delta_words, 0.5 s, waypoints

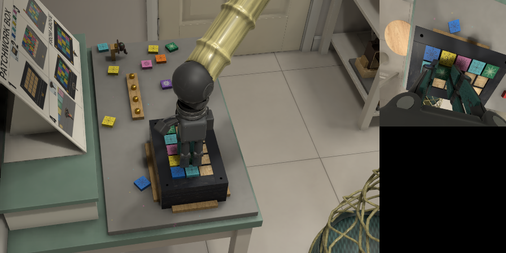R 33 997 827, 0 100 0, -18 0 98, 30. Camera 1916, 3 74 68, 100 -3 0

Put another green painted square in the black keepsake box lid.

R right 0 open 15
